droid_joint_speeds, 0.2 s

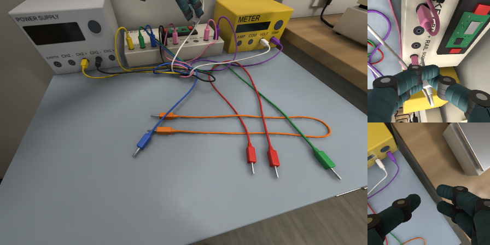R joints 74 85 -57 108 -101 98 -21, 451 -420 230, 14 -31 -94, -51 -84 20, 19, tips 0 -19 146, 12 18 147, -12 17 147. L joints 89 16 -77 54 -90 43 59, 606 -149 113, 30 -55 -78, 95 18 24, 0, tips 0 7 143, 12 4 141, -12 -12 147. Torso joints 485. Base. Head -15 52. Camera 181 -19 233, 59 -15 -79, -25 -97 0

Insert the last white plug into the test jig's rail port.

[0.00, 0.00, 0.00, -0.01, 0.00, 0.00, 0.00, 0.85, 0.000, 0.000, 0.000, 0.000, 0.000, 0.000, 0.000, 0.000, 0.000, -0.11, -0.08, 0.03, -0.15, 0.05, -0.08, -0.17, 1.00, 0.000, 0.009, 0.010, 0.000, -0.004, 0.012, 0.000, -0.006, 0.006, 0.000, 0.000, 0.000, 0.00, 0.00, 0.00]
